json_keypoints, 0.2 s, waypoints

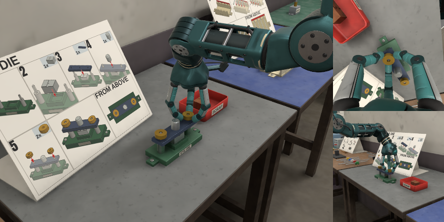R 468 72 77, 0 0 -100, -70 71 0, 27, tips 0 -21 153, 19 11 153, -19 11 153. Base. Camera -129 558 549, 70 -49 -52, -57 -82 0
{"arm": {"points": [467.8, 71.9, 196.7, 484.4, 55.3, 76.7, 451.6, 88.4, 76.6], "thumb": [0.0, -21.0, 153.4], "index": [18.8, 10.9, 152.8], "middle": [-19.1, 11.0, 153.1]}, "base": [0.0, 0.0, 0.000]}

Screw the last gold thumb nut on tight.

{"arm": {"points": [467.8, 72.0, 196.6, 474.4, 58.7, 76.6, 461.7, 85.0, 76.6], "thumb": [0.0, -7.0, 145.4], "index": [-1.2, -0.1, 141.8], "middle": [-0.1, 0.0, 142.1]}, "base": [0.1, 0.0, 0.000]}
